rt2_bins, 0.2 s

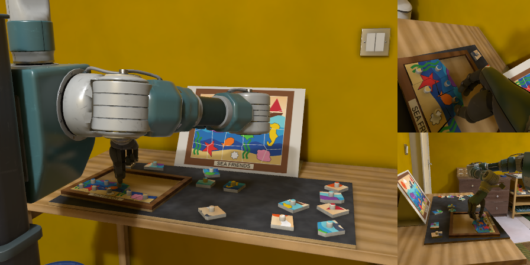R 416 53 57, 0 0 -100, 89 46 0, 25, tips 15 27 125, 24 67 125, 7 67 125, -10 40 66, -22 39 60. Base. Camera -539 -505 432, 92 31 -23, 31 -95 -2

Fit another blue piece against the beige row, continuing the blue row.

0 148 109 136 128 129 160 187 128 128 128 128 128 128 128 128 128 128 128 128 128 128 128 128 128 128
